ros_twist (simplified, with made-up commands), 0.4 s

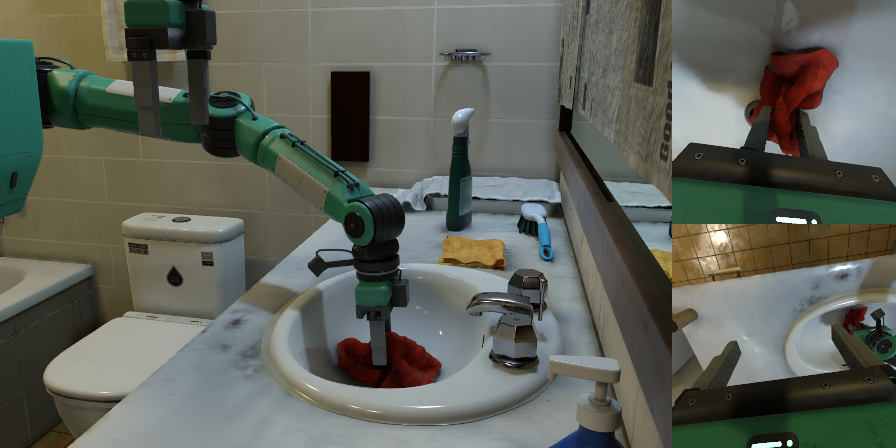R 595 -221 1115, 0 0 -100, 0 100 0, 110. L 787 39 739, 8 -3 -100, 4 100 -2, 31. Camera 920 -889 1181, -21 95 -25, 98 22 0

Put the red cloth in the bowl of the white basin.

right_twist: {linear: {x: 0.000, y: 0.000, z: 0.000}, angular: {x: 0.00, y: 0.00, z: 0.00}}
right_gripper: {position: 0.110}
left_twist: {linear: {x: 0.000, y: -0.001, z: -0.001}, angular: {x: 0.01, y: 0.01, z: 0.00}}
left_gripper: {position: 0.082}
